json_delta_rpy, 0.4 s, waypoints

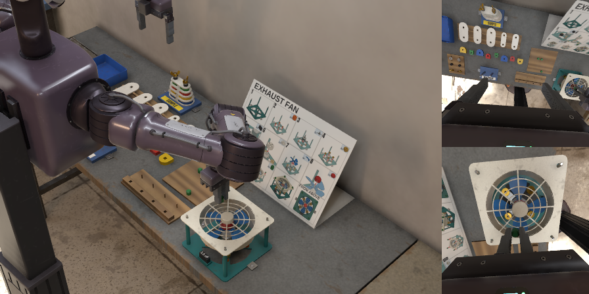R 355 -292 164, 1 0 -100, -100 7 -1, 15. L 510 114 467, 0 0 -100, 0 -100 0, 110. Base. Camera -576 -1173 1452, 55 52 -65, 68 -73 -1

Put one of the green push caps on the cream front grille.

{"right": {"position": {"x": -80.6, "y": -85.3, "z": -2.2}, "rotation": {"roll": -0.1, "pitch": 0.2, "yaw": 0.0}, "grip": 0.00}, "left": {"position": {"x": -0.1, "y": 0.5, "z": 0.0}}, "base": {"forward": -0.1, "left": 0.0, "turn_left": 0.0}}
